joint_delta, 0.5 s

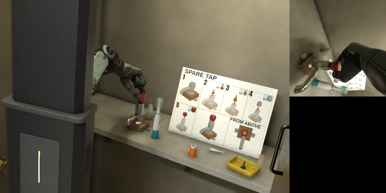R joints -6 -13 114 -44 -69 4, 477 -122 160, -7 -65 -76, 99 -13 3, 22, tips 17 29 148, 21 86 149, 8 54 76, -13 52 67. Torso joints 828. Camera -1039 -495 758, 91 21 -36, 27 -96 11

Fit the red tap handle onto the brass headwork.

R504495508508510485506t500495500i500507500m500500501r500500501
